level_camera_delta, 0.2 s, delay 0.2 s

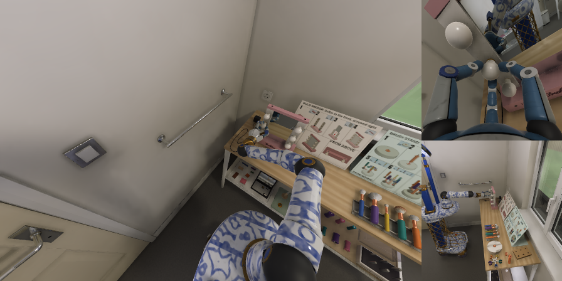R 342 646 666, 62 1 78, 31 91 -26, 29, tips 0 -26 146, 18 12 146, -17 11 147. Base. Head 22 50. Camera 806, 0 77 64, 100 0 0

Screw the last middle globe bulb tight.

R500500499500500500507t500497500i504502500m497502500 B500500500
